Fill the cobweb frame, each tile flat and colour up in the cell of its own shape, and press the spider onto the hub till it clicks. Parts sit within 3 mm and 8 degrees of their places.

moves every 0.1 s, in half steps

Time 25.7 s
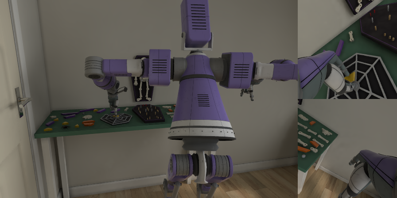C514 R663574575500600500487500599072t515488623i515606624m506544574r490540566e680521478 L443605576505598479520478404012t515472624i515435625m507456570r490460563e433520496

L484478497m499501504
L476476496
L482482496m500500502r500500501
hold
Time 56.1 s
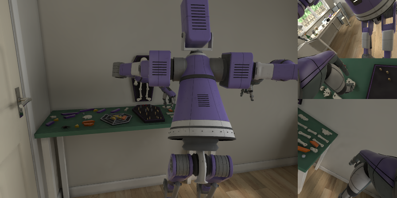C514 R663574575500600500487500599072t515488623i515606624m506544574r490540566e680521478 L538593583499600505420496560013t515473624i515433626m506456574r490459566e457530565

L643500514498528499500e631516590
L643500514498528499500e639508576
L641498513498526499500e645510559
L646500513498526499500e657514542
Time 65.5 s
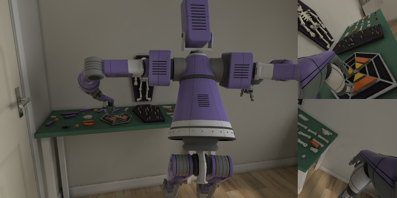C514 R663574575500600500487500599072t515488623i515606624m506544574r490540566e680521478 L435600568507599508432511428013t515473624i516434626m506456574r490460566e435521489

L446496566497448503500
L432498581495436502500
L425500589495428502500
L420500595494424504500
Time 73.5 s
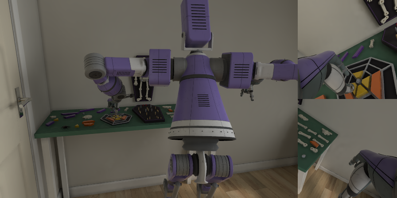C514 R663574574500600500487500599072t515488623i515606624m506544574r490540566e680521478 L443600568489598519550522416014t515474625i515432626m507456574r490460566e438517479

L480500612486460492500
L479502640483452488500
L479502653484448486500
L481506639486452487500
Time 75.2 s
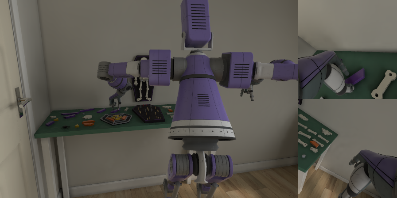C514 R663574575500600500487500599072t515488623i515606624m506544574r490540566e680521478 L437608615500600500588500453015t515474625i515432626m507456574r490460566e438529537

L500514500t500494500i500507500
Li500507500
Lt500499500i500503500
Lt501494498i501507498r500500499
Lt501488497i502512496m500500497r500500497
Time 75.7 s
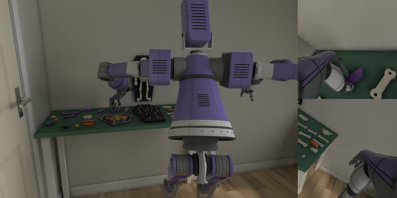C514 R663574575500600500487500599072t515488623i515606624m506544574r490540566e680521478 L437610615500600500588500453009t515471625i515437626m507456574r490460566e438529538

Lt502485495i503515494
L500492500m500500497r500500497
L500482500t501484495i502515495m500500497r500500497
L500470500m500500497
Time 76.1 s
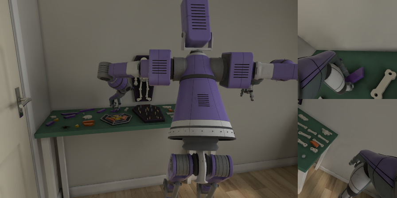C514 R663574575500600500487500599072t515488623i515606624m506544574r490540566e680521478 L437608615500600500588500453008t515470624i516439625m507456570r490460562e438529537

L500464500m500500497r500500497
L500474500
Lt502485496m500500497r500499497
hold
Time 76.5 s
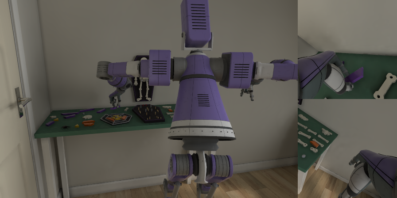C514 R663574575500600500487500599072t515488623i515606624m506544574r490540566e680521478 L437603615500600500588500453008t515470624i515438626m507456567r490460559e437528536

L500500500t502484496m500500497r500499498
L501494498501502498500
L502470496501508498500m500499498r500499499
L506446492500516500500
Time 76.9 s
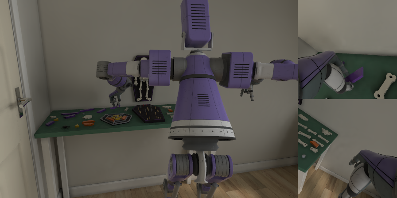C514 R663574575500600500487500599072t515488623i515606624m506544574r490540566e680521478 L437601615500600500587500450008t515470624i515438626m507456564r490458556e437527534

L514448478500536500500
L520464465500558500500
L525482459500572500500
L530494454500580500500
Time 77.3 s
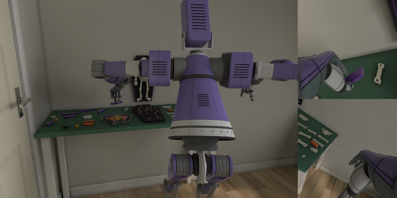C514 R663574575500600500487500599072t515488623i515606624m506544574r490540566e680521478 L441593608500600500562500422008t515470624i515438626m507455563r490458556e433524520

L530500452501582498500
L530500452501582498500e495494428
L528502453501582498500e499498440
L527502455499580497500e503498455
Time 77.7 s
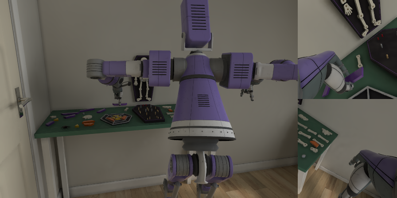C514 R663574575500600500487500599072t515488623i515606624m506544574r490540566e680521478 L448593598500600500508500400008t515470624i515438626m507455563r490458556e432523504

L526500457499578497500e502496466
L528500458499576497500
L529500456501578498500
L529500456499580497500
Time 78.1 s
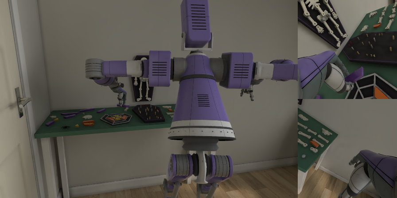C514 R663574575500600500487500599072t515488623i515606624m506544574r490540566e680521478 L454593589500600500452500412008t515470624i515438626m507455563r490458556e433522499

L530500454499582497500
L532500453498584499500
L532502453498582499500
L532504453496584498500
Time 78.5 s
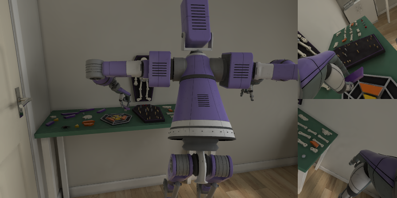C514 R663574575500600500487500599072t515488623i515606624m506544574r490540566e680521478 L460593579500600500411500454008t515470624i515438626m507455563r490458556e432523501

L529512456496580498500
L525524459498574499500
L518534469498554499500
L513538482498532499500
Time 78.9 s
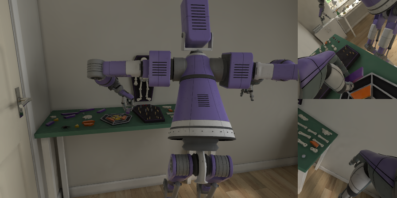C514 R663574575500600500487500599072t515488623i515606624m506544574r490540566e680521478 L466597571500600500400500503008t515470624i515438626m507455563r490458556e432523508

L506534492498516499500
L502524496
L501514498
hold
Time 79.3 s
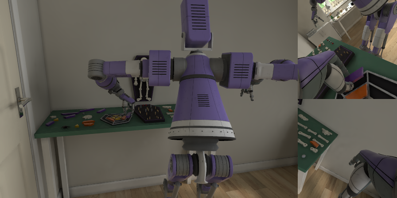C514 R663574575500600500487500599072t515488623i515606624m506544574r490540566e680521478 L466603570501600499401501511008t515470624i515438626m507455563r490458556e432524512

hold
L499510502
L498518504499498502500
L499522502
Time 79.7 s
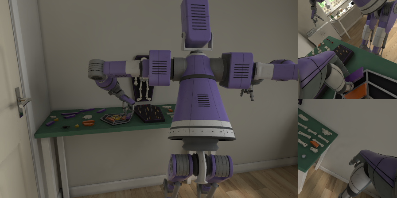C514 R663574575500600500487500599072t515488623i515606624m506544574r490540566e680521478 L466605570500600498400500510008t515470624i515438626m507455563r490458556e432524513

L500518500t502488497i502512497r500499500
L500512500t501496499i501504499
Lt500501500i500499500r500501500
Lt500502500r500501500
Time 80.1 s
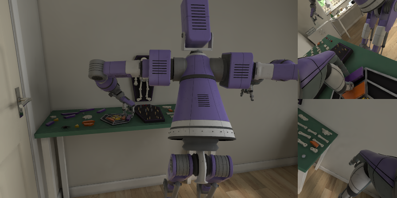C514 R663574575500600500487500599072t515488623i515606624m506544574r490540566e680521478 L466607570500600498400500510009t515470624i515436626m507455563r490458556e432525514

Lt500503500i500499499
Lt500504500i500499499
L498500499
Lt499505501
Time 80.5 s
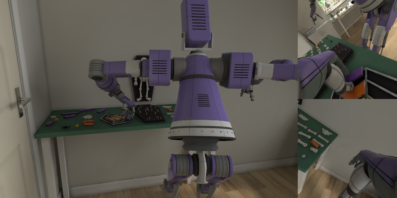C514 R663574575500600500487500599072t515488623i515606624m506544574r490540566e680521478 L466607570500600498400500510011t515470624i515434625m507455563r490458556e432525514

L498500499502500501500t499506501
L500494500503500508500
L499488502502500514500t500507501
L492490503501500512500t500506501
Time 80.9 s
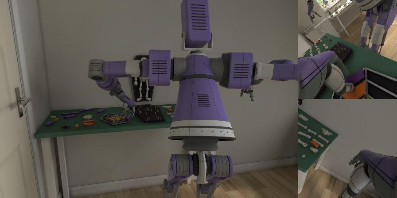C514 R663574575500600500487500599072t515488623i515606624m506544574r490540566e680521478 L466607570496600500401496510012t515472624i515434625m507455563r490458556e432524513

L486496502m500500501
L484500502t500498500m500501505r500501505
L488500501t500496499m500501506
L494492504m500502504r500501506
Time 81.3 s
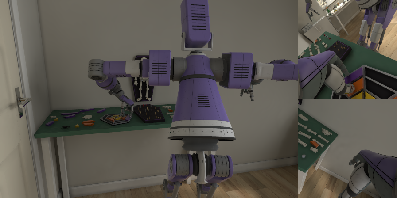C514 R663574575500600500487500599072t515488623i515606624m506544574r490540566e680521478 L463606570492600500401492510014t515475625i515434625m507456568r490459560e432524512

L499484506m499501504r500501505
L502478516t500499500m499501503
L503476523r500500502
L503484519m500500502r500500501
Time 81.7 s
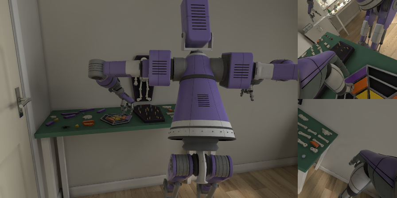C514 R663574575500600500487500599072t515488623i515606624m506544574r490540566e680521478 L463601574492600500401492510012t515472624i515434625m506458571r490460565e432524513

hold
L499500502m500499502r500500501
hold
L500496500t500503500i500497500
L500478500500494500500m500499501
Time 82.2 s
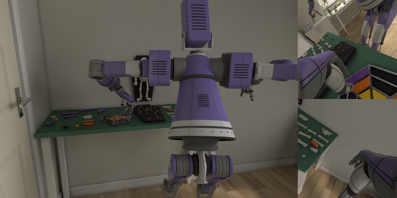C514 R663574575500600500487500599072t515488623i515606624m506544574r490540566e680521478 L463601574492600500401492510013t515473624i515433625m506457573r490460566e432524514

L500460504500484500500t500503500
L500462509500464500500
L501472512501446498500
L500476515502432496500
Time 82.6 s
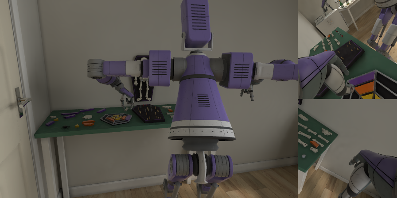C514 R663574575500600500487500599072t515488623i515606624m506544574r490540566e680521478 L463593576493600498401493485017t515476624i515431625m506456574r490460566e432522508

L499472517502426495500
L499462517502422495500
L500454515502422496500e506492448
L500450515503422497500e508492449
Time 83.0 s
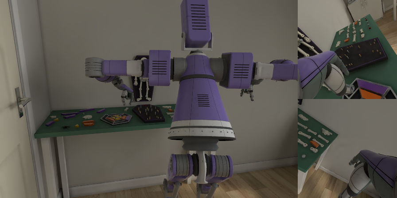C514 R663574575500600500487500599072t515488623i515606624m506544574r490540566e680521478 L463586580497600497424496435017t515476624i515431625m506456574r490460566e433520497

L502448516503422497500e507490455
L502452514503428497500
L501458513503436497500
L500474509503458499500
